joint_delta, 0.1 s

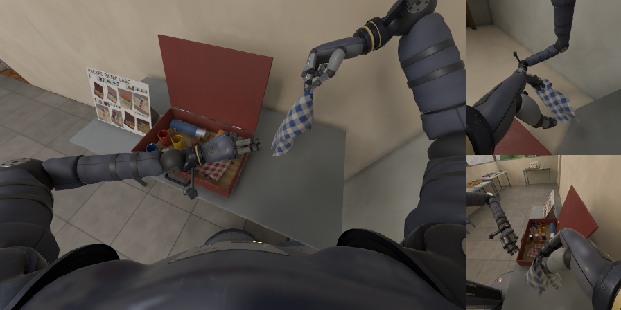R joints 66 54 -39 88 120 -92 1, 482 -224 468, -50 41 -76, 64 77 0, 0, tips 15 42 122, 24 46 124, 5 38 120, -10 43 56, -22 42 51. L joints 59 46 -95 122 65 13 -24, 389 -63 311, 34 -77 -53, 12 60 -79, 75, tips 15 -2 125, 23 -92 126, 7 -92 125, -10 -40 66, -21 -39 59. Torso joints 829. Base. Head -3 58. Camera 119 -4 726, 53 -3 -85, -5 -100 0

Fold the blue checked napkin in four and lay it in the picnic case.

R515506508512504507543500t504526486i494485492m499493496r500500500l500500500 L523498445474470606602501t500500500i500500500m500500500r500500500l500500500 E500499
